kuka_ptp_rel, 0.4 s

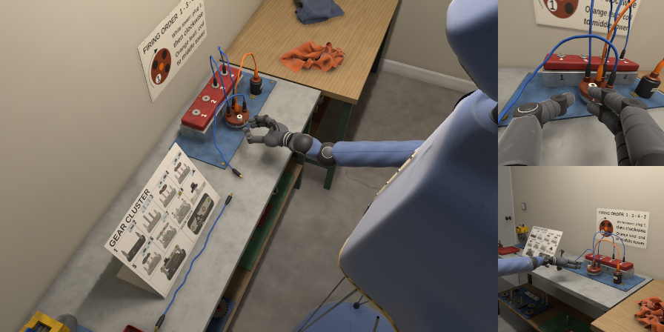R joints 6 31 -41 98 23 -23 117, 825 -198 873, 95 12 -29, 15 -99 5, 21, tips 0 -22 177, 15 21 178, -15 21 178. Torso joints 923. Base. Camera 2 592 2148, 43 -41 -80, -69 -72 -1

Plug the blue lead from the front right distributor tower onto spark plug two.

PTP_REL {A1 3.04, A2 -8.22, A3 -1.30, A4 3.95, A5 6.79, A6 -28.93, A7 -8.99}
GRIP(20.5)
